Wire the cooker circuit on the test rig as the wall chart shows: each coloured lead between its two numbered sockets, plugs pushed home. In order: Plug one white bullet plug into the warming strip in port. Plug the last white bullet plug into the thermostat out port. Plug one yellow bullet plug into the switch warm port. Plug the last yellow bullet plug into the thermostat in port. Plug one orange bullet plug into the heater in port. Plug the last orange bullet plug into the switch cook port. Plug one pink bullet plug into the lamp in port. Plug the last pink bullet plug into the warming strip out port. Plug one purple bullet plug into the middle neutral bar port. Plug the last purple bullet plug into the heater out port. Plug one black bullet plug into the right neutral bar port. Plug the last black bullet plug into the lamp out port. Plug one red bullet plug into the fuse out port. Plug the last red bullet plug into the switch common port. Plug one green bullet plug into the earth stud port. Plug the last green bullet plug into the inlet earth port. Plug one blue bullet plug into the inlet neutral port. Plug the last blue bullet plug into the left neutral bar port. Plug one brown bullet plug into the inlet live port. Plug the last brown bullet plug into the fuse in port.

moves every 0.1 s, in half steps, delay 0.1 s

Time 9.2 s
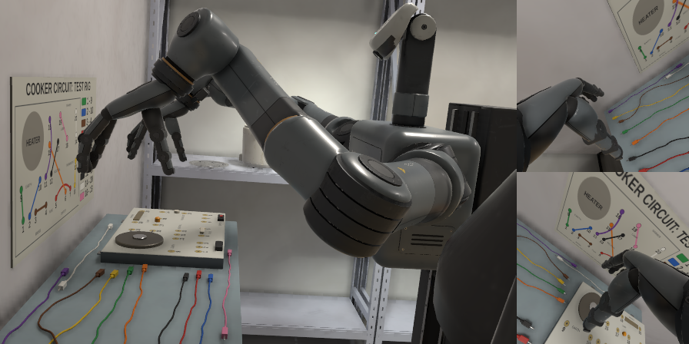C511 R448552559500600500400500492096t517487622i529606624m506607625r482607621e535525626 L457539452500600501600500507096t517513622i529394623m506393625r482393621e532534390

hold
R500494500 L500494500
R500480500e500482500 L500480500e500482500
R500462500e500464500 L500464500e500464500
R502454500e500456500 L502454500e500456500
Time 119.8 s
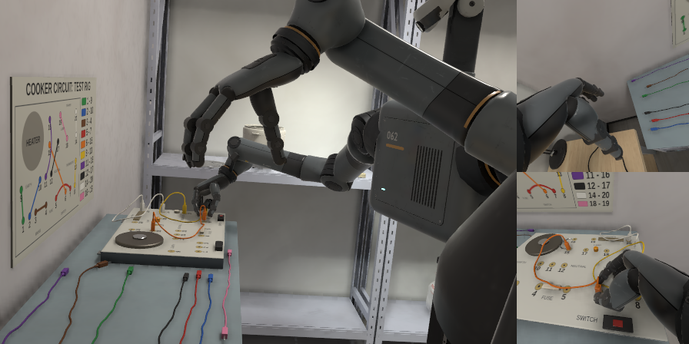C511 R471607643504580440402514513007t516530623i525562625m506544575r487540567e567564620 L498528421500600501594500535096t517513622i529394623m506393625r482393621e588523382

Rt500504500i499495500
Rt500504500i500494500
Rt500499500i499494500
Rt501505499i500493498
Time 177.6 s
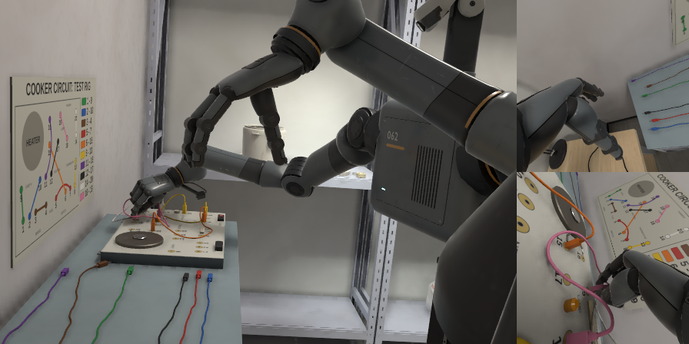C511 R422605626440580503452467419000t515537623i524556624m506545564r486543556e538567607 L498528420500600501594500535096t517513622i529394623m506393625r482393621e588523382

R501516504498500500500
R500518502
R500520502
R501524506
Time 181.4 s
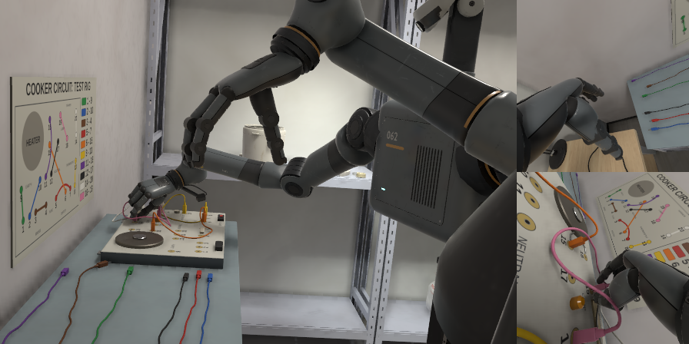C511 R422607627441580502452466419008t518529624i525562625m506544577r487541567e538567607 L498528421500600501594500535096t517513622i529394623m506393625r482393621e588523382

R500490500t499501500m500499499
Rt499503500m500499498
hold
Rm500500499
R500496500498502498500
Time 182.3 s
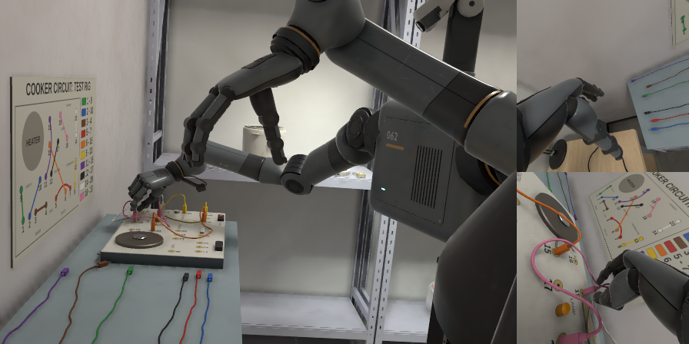C511 R422601627447585499444465425006t517530624i525562624m506544575r487541567e538566608 L498527421500600501594500535096t517513622i529394623m506393625r482393621e588523382

R492476503465534468500
R494482503465534468500
R497484505466534470500
R497486505466536470500
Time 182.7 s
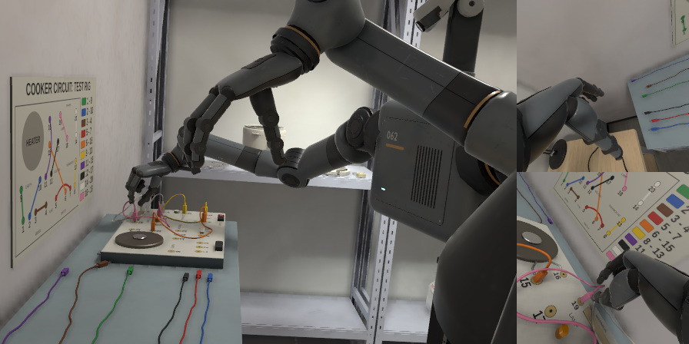C511 R422596627468594487420465451006t517530624i525562624m506544575r487541567e535561609 L498528421500600501594500535096t517513622i529394623m506393625r482393621e588523382

R497490505468538470500
R497490505468538472500
R497496505466540472500
R497502505466542472500
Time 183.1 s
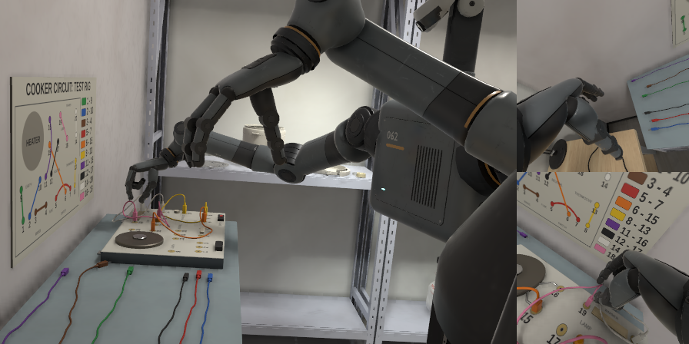C511 R422594628483594470404477484006t517530624i525562624m506544575r487541567e532558609 L498528421500600501594500535096t517513622i529394623m506393625r482393621e588523382

R499508504468542472500
R501514504468542474500
R500520502468542476500
R500526502471540478500
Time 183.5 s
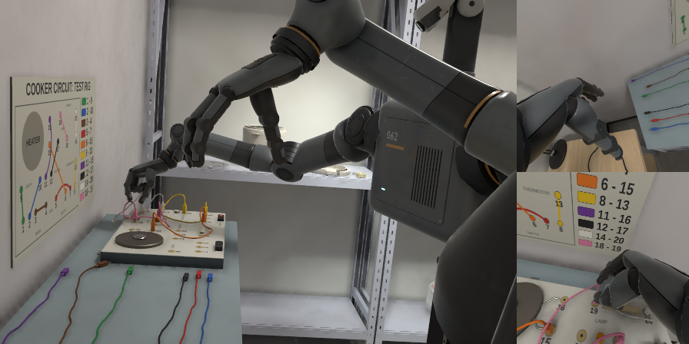C511 R421596628490588454401496514006t517530624i525562624m506544575r487541567e530557608 L498528421500600501594500535096t517513622i529394623m506393625r482393621e588523382

R500530502477532483500
R502532502484524488500
R502522502i500500501
R502510500498504498500
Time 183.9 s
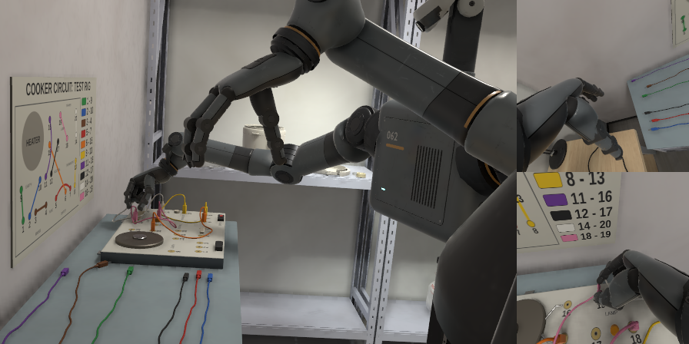C511 R421602628488580441408514538006t517530624i525563625m506544575r487541567e530559607 L498528421500600501594500535096t517513622i529394623m506393625r482393621e588523382

hold
hold
hold
R500506502i500499499
R500514502
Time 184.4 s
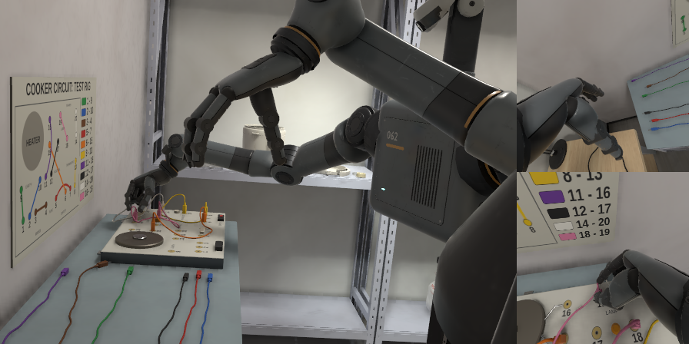C511 R422603628488580441409514538007t517530624i525563626m506544575r487541567e530559607 L498528421500600501594500535096t517513622i529394623m506393625r482393621e588523382

R500516500
R500514500
R500508500
R500504500
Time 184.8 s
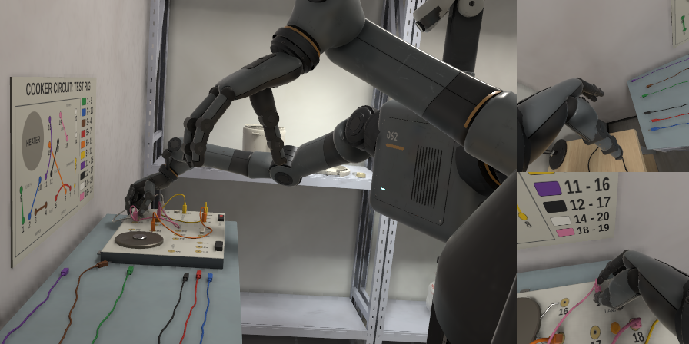C511 R422606628488580441409515538006t517530624i525562625m506544575r487541567e529560606 L498528421500600501594500535096t517513622i529394623m506393625r482393621e588523382

R500502500
hold
hold
Rt500507499i499496500
hold
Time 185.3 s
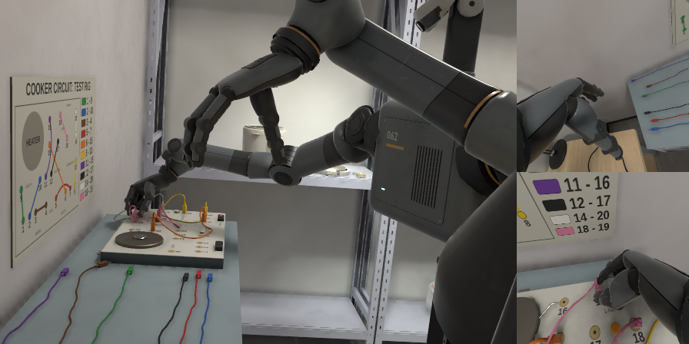C511 R422606628488580441409514538006t517530624i525562625m506544575r487541567e529560606 L498528421500600501594500535096t517513622i529394623m506393625r482393621e588523382

Rt500506500i499496500
Rt500499500i499495500
Ri500495500
Rt501507498i500495498
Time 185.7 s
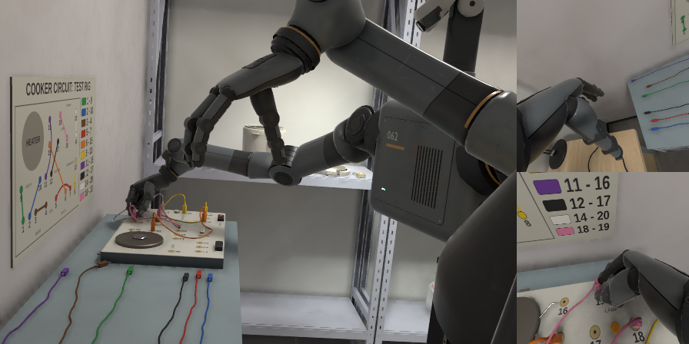C511 R422606628488580441409514538000t516534624i524558625m506544575r487541567e529560606 L498527421500600501594500535096t517513622i529394623m506393625r482393621e588523382

Rt502518495i499487494m500500497r500500498
Rt503525491i498480490r500500497
Rt504525490i498478489m500500497r500500497
Rm500500497r500500497
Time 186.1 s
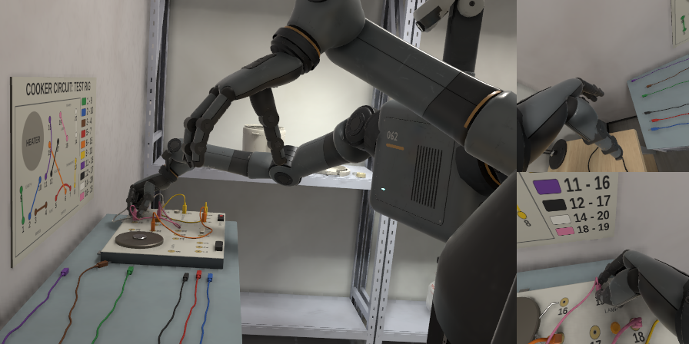C511 R422606628488580441409514538000t515536623i524556625m506544573r487541565e529560606 L498528421500600501594500535096t517513622i529394623m506393625r482393621e588523382

Rm500500497r500500497
Rm500500497r500500497
Rm500500497r500500497
hold
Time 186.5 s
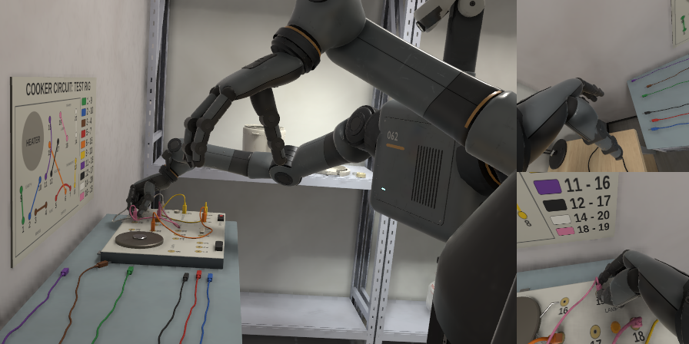C511 R422606628488580441409515538000t514537623i524556625m506544569r487541561e529560606 L498527421500600501594500535096t517513622i529394623m506393625r482393621e588523382

Rm500500497r500501497
R498500500502500500500t506527489i498475487m500500497
R500500498506500501500t506527488
R500502498508500501500i498474486m500501498r500501499
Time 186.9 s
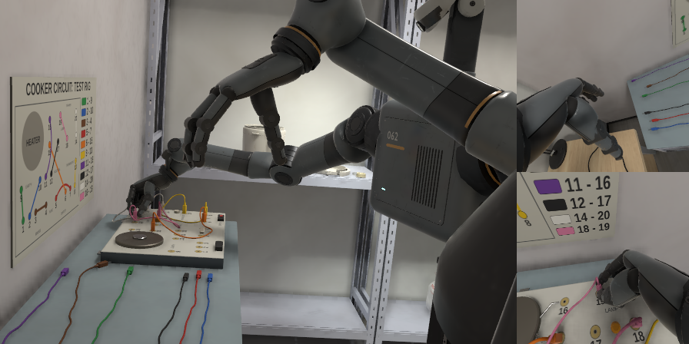C511 R422606628488581442409514538000t513538623i524556624m506544565r487542557e529560606 L498527421500600501594500535096t517513622i529394623m506393625r482393621e588523382

R500506498t508527488
R498510498
R498514498
R498520498
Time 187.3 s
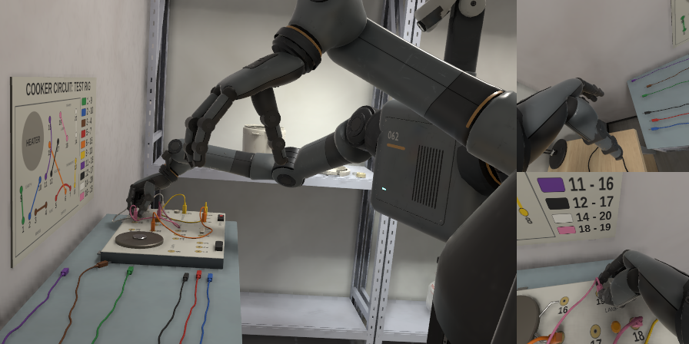C511 R422606627488582444409513539000t512539622i524556624m506545563r486542557e531561606 L498527420499600501594500535096t517513622i529394623m506393625r482393621e588523382

R498524498
R498526498
R498526498
R498528498
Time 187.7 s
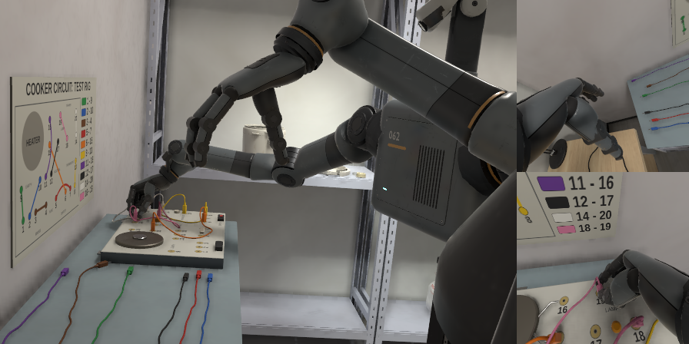C511 R422607627487582444409512539000t512539622i524555624m506545563r486542557e530561606 L499527420499600501594500535096t517513622i529394623m506393625r482393621e588523382

R498530498
R498524498
hold
R500520500
R500516500
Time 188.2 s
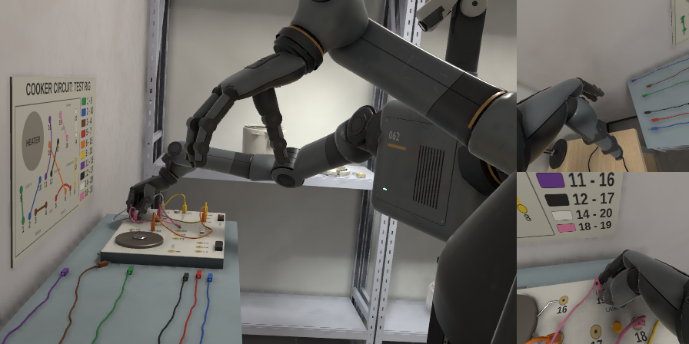C511 R422608627487582444409512539000t511539622i524555624m506545563r486542557e530561605 L499527420499600501594500535096t517513622i529394623m506393625r482393621e588523382

R500510500
R500504502
R498502502
hold
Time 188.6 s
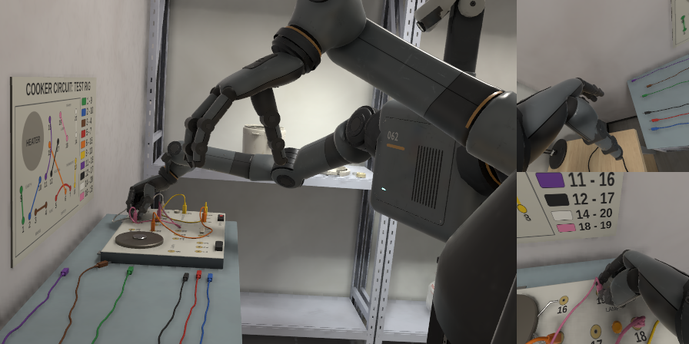C511 R422608627488582444409513539000t511539622i524555624m506545563r486542557e530561606 L498528420500600501594500535096t517513622i529394623m506393625r482393621e588523382

hold
R500500500
hold
hold
hold
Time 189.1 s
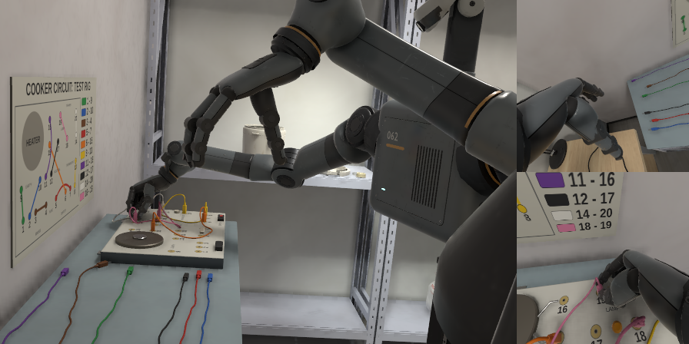C511 R422608627488582444409513539000t511539622i524555624m506545563r486542557e531561606 L498527421500600501594500535096t517513622i529394623m506393625r482393621e588523382

R500500500
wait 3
Rt509525489i498475487
R500502502t508517494i499483492m500499503r500499502
Rt507502499i500497498m500498507r500499505
Rt505492501i501506500m500500508r500500507
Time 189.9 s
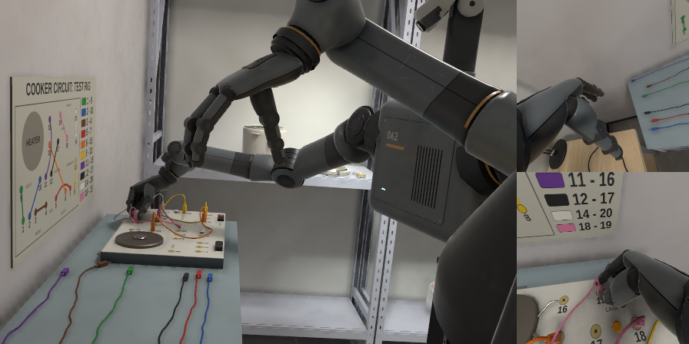C511 R422608627488582444409513539000t511539622i524555624m506544564r487542557e531561606 L498528421500600501594500535096t517513622i529394623m506393625r482393621e588523382

Rt506491501i501507500m500501507r500500507
R500502500t505492501i501506501m500501505r500499505
Rt502496501i500503501m500500503
Rt500500501
